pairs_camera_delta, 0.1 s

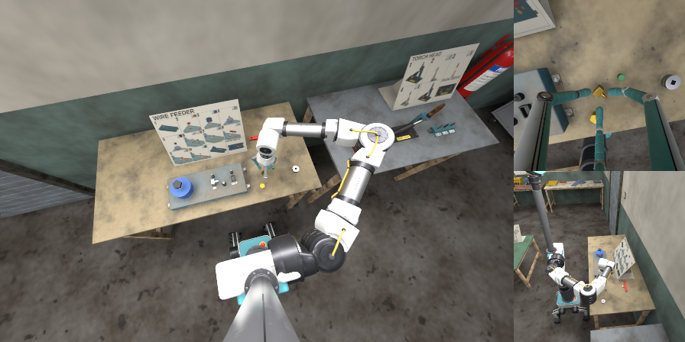R 40 -5 982, 0 36 93, 87 46 -17, 38, tips 0 -25 199, 22 13 199, -22 13 199. Base. Camera 976, 0 -36 -93

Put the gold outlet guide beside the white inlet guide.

position x=+3 y=+0 z=+1 rotation rx=+0.0 ry=+0.4 rz=+0.1 grip=-1 thumb thumb_x=+0 thumb_y=+1 thumb_z=+0 index index_x=+0 index_y=+0 index_z=+0 middle middle_x=+0 middle_y=+0 middle_z=+0 | base forward=+0 left=+0 turn_left=+0.0
